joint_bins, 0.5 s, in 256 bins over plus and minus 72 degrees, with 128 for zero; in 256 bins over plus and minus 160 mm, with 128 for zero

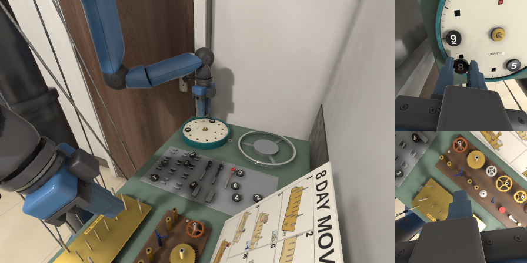R joints 21 -20 140 25 -105 -53, 345 -219 189, 34 31 -89, 67 -74 0, 0. L joints 29 -8 112 1 -104 -55, 346 359 71, 1 -1 -100, -44 -90 1, 24. Torso joints 792. Base. Camera 544 -371 477, -25 79 -56, 96 29 -2

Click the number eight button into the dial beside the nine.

128 128 128 128 128 128 0 128 127 121 128 136 129 0 128 128 128 128
